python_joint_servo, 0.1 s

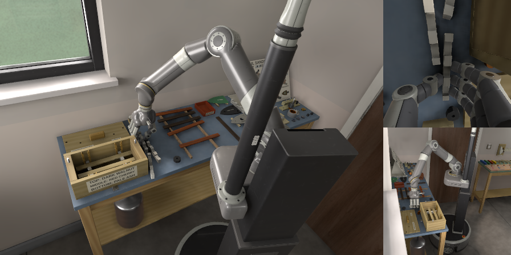R joints -28 46 28 98 -35 44 -52, 425 459 26, -3 11 -99, -28 95 12, 10, tips 0 -19 176, 30 14 178, 0 14 178, -30 14 178. Torso joints 820. Base. Camera -500 416 866, 75 -17 -63, -13 -99 11
arm.servo_j([-0.489, 0.810, 0.485, 1.719, -0.606, 0.760, -0.905])
arm.gripper.move(0.010)
arm.move_thumb(0.000, -0.019, 0.176)
arm.move_index(0.030, 0.014, 0.178)
arm.move_middle(0.000, 0.014, 0.178)
arm.move_ring(-0.030, 0.014, 0.178)
torso.move(0.820)
base.move(0.000, 0.000, 0.000)

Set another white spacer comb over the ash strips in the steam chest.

arm.servo_j([-0.486, 0.807, 0.487, 1.719, -0.604, 0.762, -0.907])
arm.gripper.move(0.000)
arm.move_thumb(0.000, -0.006, 0.170)
arm.move_index(0.030, 0.008, 0.176)
arm.move_middle(0.000, 0.008, 0.176)
arm.move_ring(-0.030, 0.008, 0.176)
